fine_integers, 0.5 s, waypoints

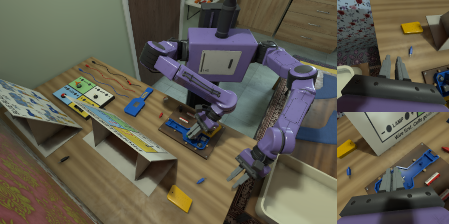R 506 -153 63, 28 -59 -76, -90 -44 1, 8. L 708 -16 87, 36 -49 -79, -81 -58 -1, 17. Base. Camera 902 -247 707, -63 -1 -78, -3 100 1
50600,-15331,6329,22419,-13960,8252,771,70822,-1576,8747,24232,-12494,8347,1679,0,0,0

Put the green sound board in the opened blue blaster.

50793,-15342,6126,22413,-14033,8233,516,70825,-1579,8742,24237,-12496,8320,1679,-9,1,-6
